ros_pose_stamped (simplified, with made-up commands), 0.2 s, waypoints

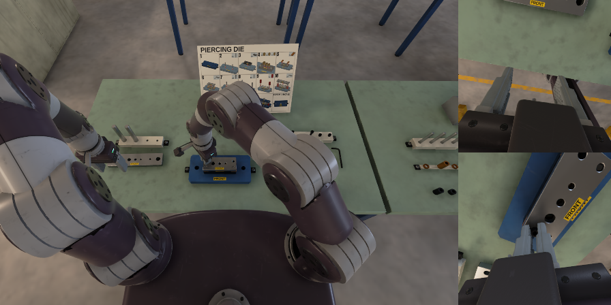R 411 86 941, 0 0 -100, -79 -61 0, 11. L 328 377 1054, -1 0 -100, 0 -100 0, 63. Base. Head -1 61. Camera 8 2 1726, 48 -1 -88, -1 -100 0
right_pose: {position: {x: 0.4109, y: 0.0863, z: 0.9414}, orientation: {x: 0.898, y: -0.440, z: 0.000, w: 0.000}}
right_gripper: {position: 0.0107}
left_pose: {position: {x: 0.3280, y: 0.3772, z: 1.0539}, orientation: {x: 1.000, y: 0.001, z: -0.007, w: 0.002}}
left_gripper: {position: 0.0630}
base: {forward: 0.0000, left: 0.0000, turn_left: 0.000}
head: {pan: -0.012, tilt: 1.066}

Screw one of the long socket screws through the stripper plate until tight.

right_pose: {position: {x: 0.4110, y: 0.0864, z: 0.9416}, orientation: {x: 0.759, y: -0.651, z: 0.000, w: 0.001}}
right_gripper: {position: 0.0000}
left_pose: {position: {x: 0.3281, y: 0.3773, z: 1.0538}, orientation: {x: 1.000, y: 0.001, z: -0.007, w: 0.002}}
base: {forward: -0.0002, left: 0.0000, turn_left: 0.000}
head: {pan: -0.013, tilt: 1.066}
